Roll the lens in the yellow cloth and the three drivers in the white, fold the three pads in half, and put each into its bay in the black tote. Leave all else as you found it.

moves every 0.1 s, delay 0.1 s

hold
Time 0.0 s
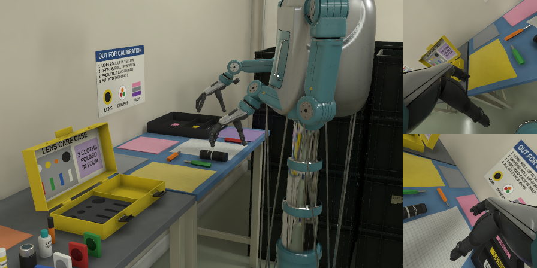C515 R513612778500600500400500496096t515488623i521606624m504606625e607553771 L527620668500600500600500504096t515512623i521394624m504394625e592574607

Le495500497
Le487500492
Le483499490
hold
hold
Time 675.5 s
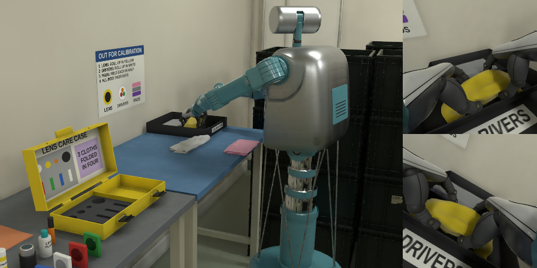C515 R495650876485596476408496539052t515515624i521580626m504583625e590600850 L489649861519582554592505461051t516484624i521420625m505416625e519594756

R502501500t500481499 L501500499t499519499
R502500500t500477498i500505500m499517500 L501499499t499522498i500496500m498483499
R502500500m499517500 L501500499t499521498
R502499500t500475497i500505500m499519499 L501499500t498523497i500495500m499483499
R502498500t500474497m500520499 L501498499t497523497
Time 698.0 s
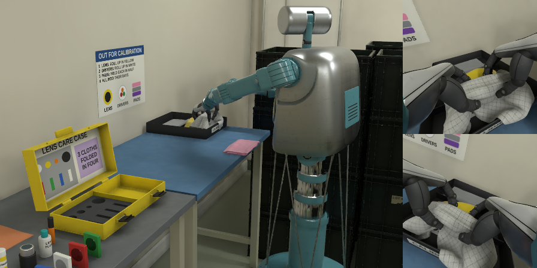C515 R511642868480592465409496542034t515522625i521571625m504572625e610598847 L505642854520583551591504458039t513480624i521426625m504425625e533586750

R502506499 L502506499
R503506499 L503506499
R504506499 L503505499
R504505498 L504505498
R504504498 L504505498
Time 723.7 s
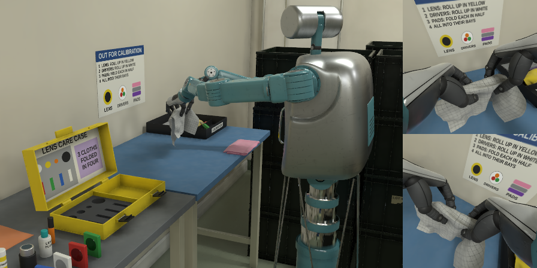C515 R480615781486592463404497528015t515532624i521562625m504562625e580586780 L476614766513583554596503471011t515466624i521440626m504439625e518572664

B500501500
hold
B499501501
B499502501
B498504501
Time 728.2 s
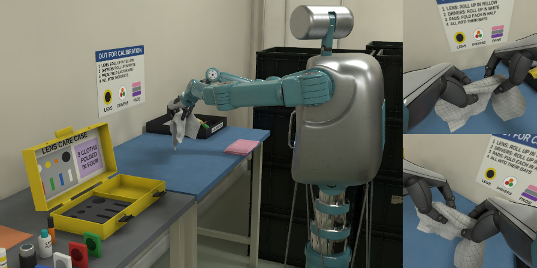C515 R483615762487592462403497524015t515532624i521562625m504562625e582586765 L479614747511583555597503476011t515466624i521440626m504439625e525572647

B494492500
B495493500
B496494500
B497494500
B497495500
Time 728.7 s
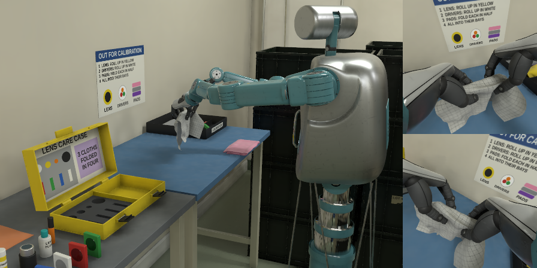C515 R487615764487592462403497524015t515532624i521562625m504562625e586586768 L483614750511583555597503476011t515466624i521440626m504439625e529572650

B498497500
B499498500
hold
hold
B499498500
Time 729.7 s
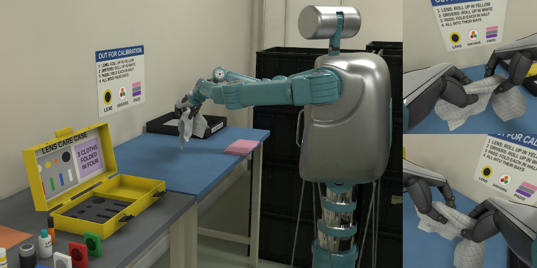C515 R490614767487592462403497524015t515532624i521562625m504562625e590586770 L486614752511583555597503476011t515466624i521440626m504439625e533572652

B495492500
B495492500
B494492500
B494492499
B495492500
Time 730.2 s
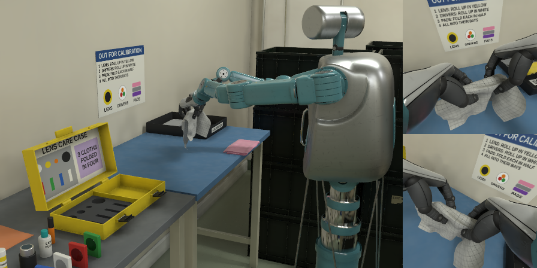C515 R495615770487592462403497524015t515532624i521562625m504562625e594586773 L491614755511583555597503476011t515466624i521440626m504439625e537572655

B496493500
B496493500
B496494500
B496495500
B497496500
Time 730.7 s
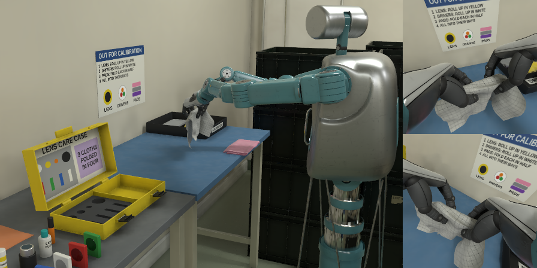C515 R499615773487592462403497524015t515532624i521562625m504562625e598586776 L495614758511583555597503475011t515466624i521440626m504439625e541572658

hold
hold
B499499500
B498496500
B497494500
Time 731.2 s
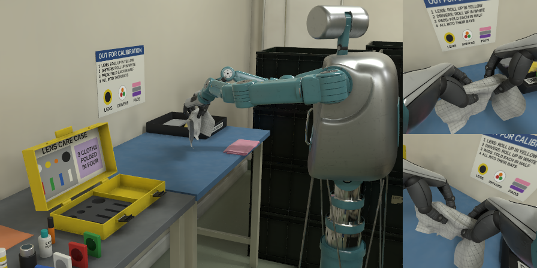C515 R500615773487592462403497524015t515532624i521562625m504562625e600586777 L495615759511583555597503476011t515466624i521440626m504439625e542572658

B496495500
B497496500
hold
hold
hold
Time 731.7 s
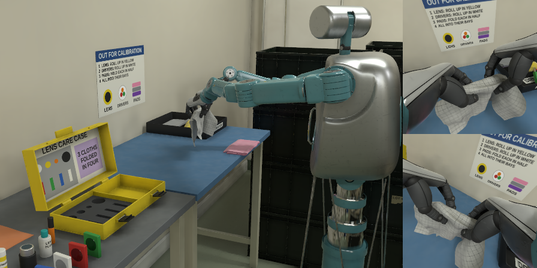C515 R502614775487592462403496524015t515532624i521562625m504562625e602586778 L498614760511583555597503476011t515466624i521440626m504439625e544572660

hold
hold
hold
hold
hold
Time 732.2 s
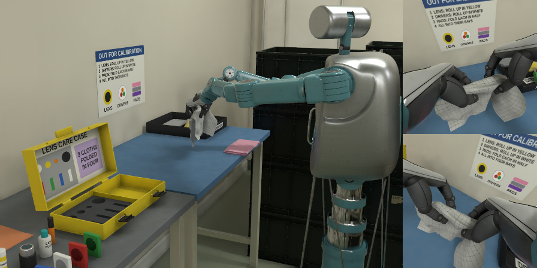C515 R502615775487592462403497524015t515532624i521562625m504562625e602586778 L498614760511583555597503475011t515466624i521440626m504439625e544572660

hold
hold
hold
hold
hold
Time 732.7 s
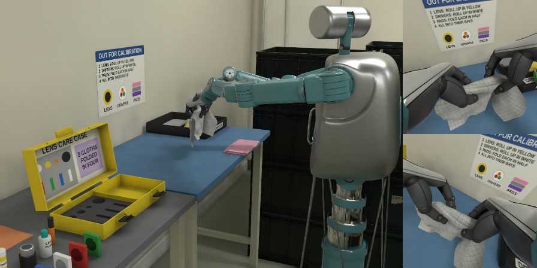C515 R502615775487592462403497524015t515532624i521562625m504562625e602586778 L498614760511583555597503475011t515466624i521440626m504439625e544572660

hold
hold
hold
hold
hold
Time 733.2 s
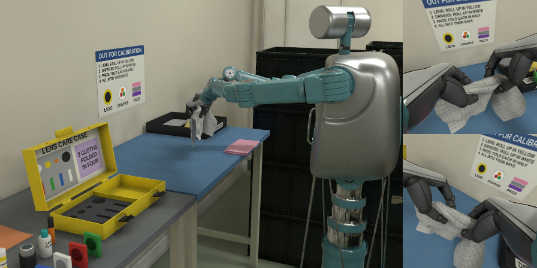C515 R502615775487592462403497524015t515532624i521562625m504562625e602586778 L498614760511583555597503475011t515466624i521440626m504439625e544572660

hold
hold
hold
hold
hold
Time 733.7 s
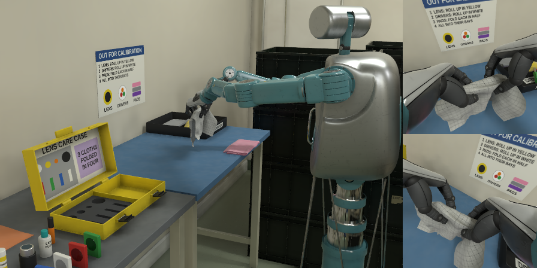C515 R502615775487592462403497524015t515532624i521562625m504562625e602586778 L498614760511583555597503475011t515466624i521440626m504439625e544572660

hold
hold
hold
hold
hold
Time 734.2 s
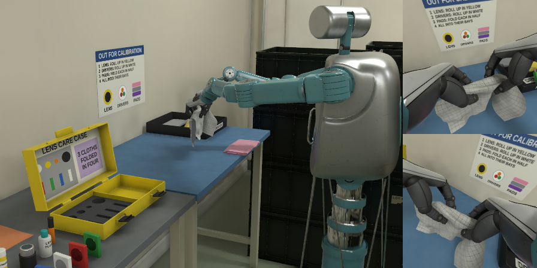C515 R502615775487592462403497524015t515532624i521562625m504562625e602586778 L498614760511583555597503475011t515466624i521440626m504439625e544572660

R502500496 L501500496
R504500492500501500500 L503500492500501500500
R505500490 L504500489
R506500488500501500500 L505499488500502500500
R507500487500502500500 L507500487
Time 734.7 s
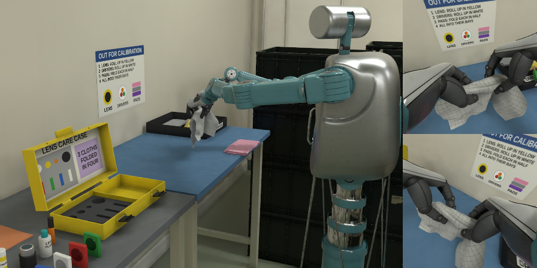C515 R503614771487592463403496525015t515532624i521562625m504562625e603588779 L499614757511583555597503475011t515466624i521440626m504439625e542572656

R508500485 L507500486500502500500
R509501484500502500500 L508500484
R509500483500502501500 L508500483500502500500
R510500482 L509501483500502501500
R511500482500501500500 L509501483501502500500
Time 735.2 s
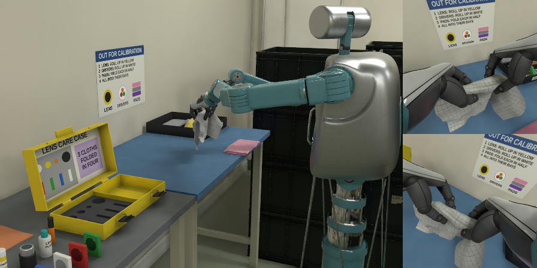C515 R508614763484592463404495529015t515532624i521562625m504562625e608593780 L503614748513583554596504471011t515466624i521440626m504439625e537573645

R511501482500502500500 L510501482500502500500
R511500481500502500500 L510500481500502500500e494498478
R512500480500502500500 L511500481500503500500
R512501480500502500500 L511500481
R512501481500502501500 L511500481500502500500
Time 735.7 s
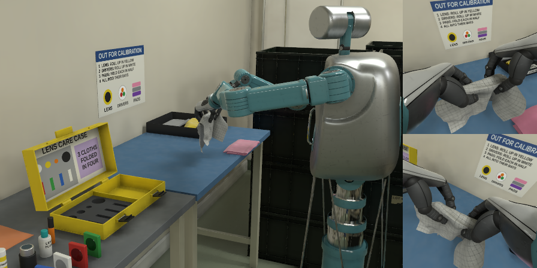C515 R514615753483592464406495533015t515532624i521562625m504562625e611598780 L509615738514583554594505468011t515466624i521440626m504439625e534574633

R512501482 L511500482500502501500
R512501482501501500500 L511501482500502500500
R512500482501501500500 L511501483500502500500
R512500483500501500500 L511501483
R512501484500501500500 L511501484500501500500
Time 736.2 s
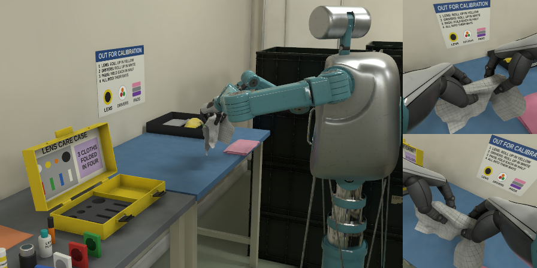C515 R520615743480592466407493535015t515532624i521562625m504562625e614602779 L515615729515583554593506465011t515466624i521440626m504439625e533576621

R513502484500501500500 L512501485501502501500
R513501483500501501500 L513502485e501500483
R515502482 L514502483
R516503482500501501500e505505498 L515503483500501500500
R516504483 L516504483
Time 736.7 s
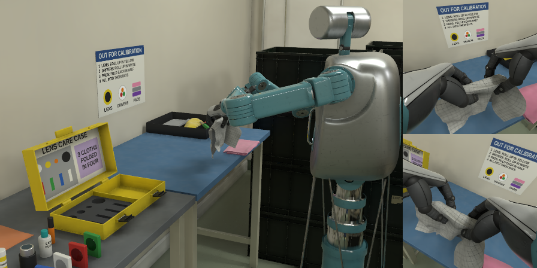C515 R528616734479592466407492537015t515532624i521562625m504562625e616606777 L522616720515582555593508463011t515466624i521440626m504439625e534577612

R516505483501501500500 L516504483500501501500
R515505483501501500500 L515505483
R515505484 L514506484501501501500
R514506486500501501500 L513506487
R512507488 L512506489500501500500
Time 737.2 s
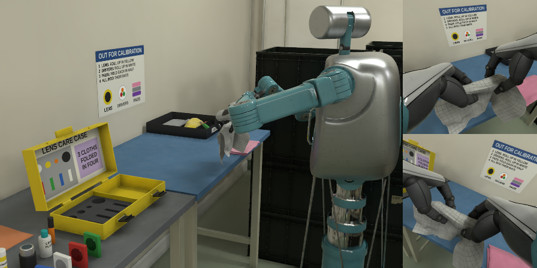C515 R536618725477592468408490539015t515532624i521562625m504562625e619609775 L530619711514582555592510462011t515466624i521440626m504439625e537580603

R510507491 L510507492500501500500
R507507494 L508507494
R505508496 L505508496
R504509498501500500500 L504509498e501502499
R504512499 L504512499
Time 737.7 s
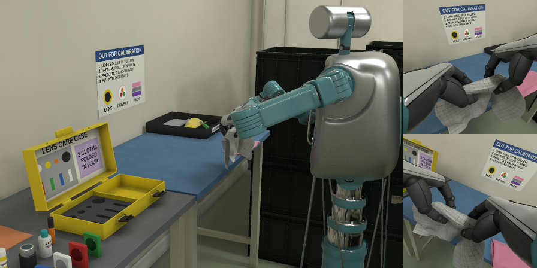C515 R540623721476592468409490539015t515532624i521562625m504562625e622613773 L534622707514582555592510461011t515466624i521440626m504439625e539583599

R503513499 L503513499
R502515499 L503515499
R502516499 L502516499
R503517499 L502517499
R503517499 L502517499
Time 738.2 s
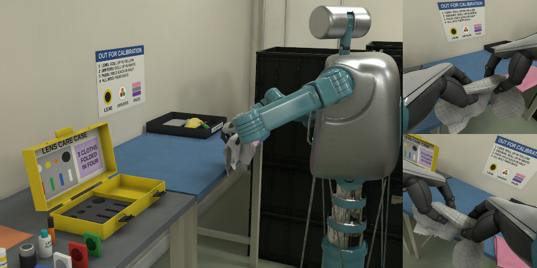C515 R542630721476592468409490539015t515532624i521562625m504562625e626616772 L535630707514582555592510461011t515466624i521440626m504439625e540586598

R502517499 L503517499
R501517499e507502501 L502517499
R501516500 L501516499
R501515500 L501515499
R501513499 L501513500e502504501
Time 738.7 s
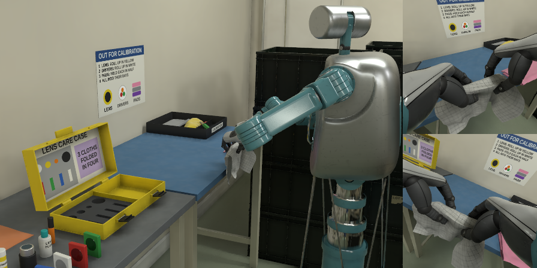C515 R543639720476592468409490539015t515532624i521562625m504562625e630618772 L536639706515582555592510461011t515466624i521440626m504439625e543592598

R500511500 L500511500
R499510500 L499510500
R499509501 L498509501
R499505501
L499501500
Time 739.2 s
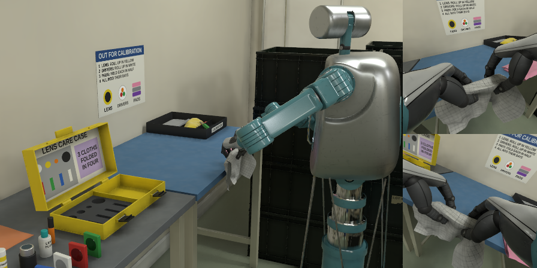C515 R542645720476592468409490539015t515532624i521562625m504562625e633619771 L536645707515582555592510461011t515466624i521440626m504439625e544594599

hold
hold
hold
hold
hold
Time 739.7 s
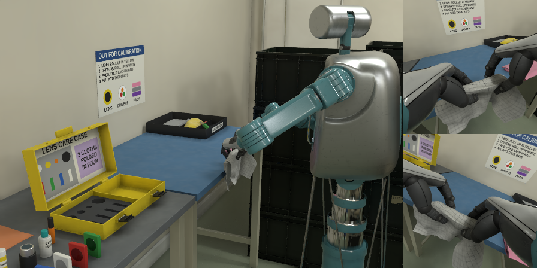C515 R542645720476592468409490539015t515532624i521562625m504562625e633619771 L536645707515582555592510461011t515466624i521440626m504439625e544594599

hold
hold
R497504501 L497503502
R493507502 L494506503
R491508504 L492508504
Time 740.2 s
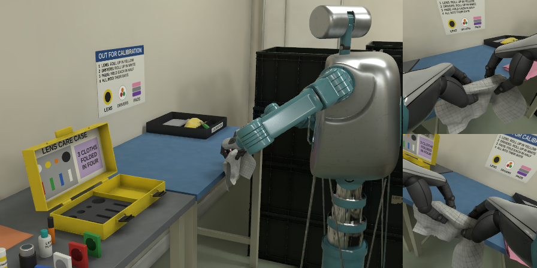C515 R542646721476592468409490539015t515532624i521562625m504562625e633619771 L535646707514582555592510461011t515466624i521440626m504439625e544595599

R490507504 L490507504
R490506505 L490506504
R490505505 L490505504
R490505504 L490505504
R490504504 L490504504
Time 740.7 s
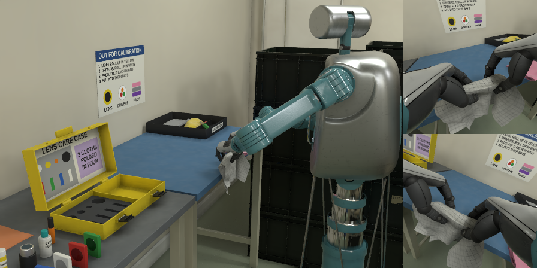C515 R536650723476592468409490539015t515532624i521562625m504562625e631619770 L530650709515582555592510461011t515466624i521440626m504439625e544596602

R490503504 L490503504
R491502504 L490502504
R491502504 L490502504e495496507
R489502505 L489502505
R488502505499500500500 L489502505
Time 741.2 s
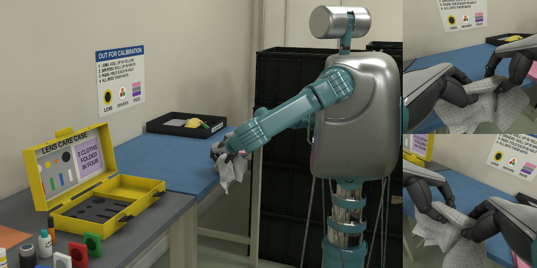C515 R531651725476592468409490539015t515532624i521562625m504562625e628618770 L524651712515582555592510461011t515466624i521440626m504439625e543595605

R489502505 L489501504
R490502504 L490501504499500499500
R490501504500500499500 L490501504
R491501504e492494501 L491501504
R492501503 L492501503
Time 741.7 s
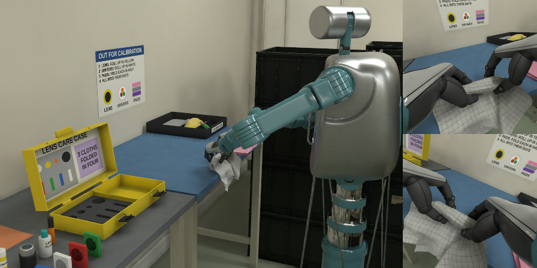C515 R525652728477592468408491539015t515532624i521562625m504562625e624617769 L519652714515582555592509461011t515466624i521440626m504439625e541593608

R494500503 L494500503
R496500502 L495500502
hold
hold
hold
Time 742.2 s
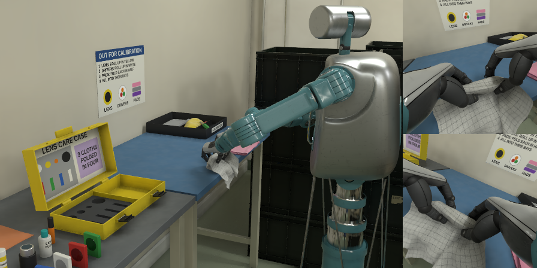C515 R523652729477592468408491539015t515532624i521562625m504562625e621615769 L516652715515582555592509461011t515466624i521440626m504439625e540593610

hold
R498501500 L499501501
R496501501499500499500 L497501501500500499500
R495501502 L495501502
R494501503 L494501503499500499500
R494501503 L494501503
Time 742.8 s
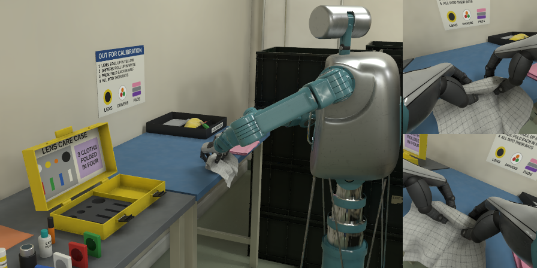C515 R521653729478592467408492539015t515532624i521562625m504562625e620615769 L515653716516582554592508461011t515466624i521440626m504439625e540592611

R493501503500500499500 L493500503
R493501503 L492501503500500499500
R493501503499500499500 L493501503
R493501503 L494501502499500499500
R494501503 L495501502
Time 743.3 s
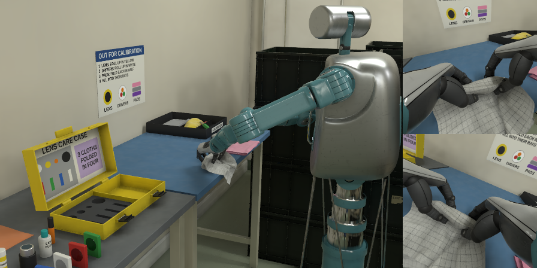C515 R517654731480592466408494539015t515532624i521562625m504562625e617614768 L511653717518582554592506461011t515466624i521440626m504439625e539591614

R496501502 L495500502
R497501501500500499500 L497500501
L498500501
hold
L500500500
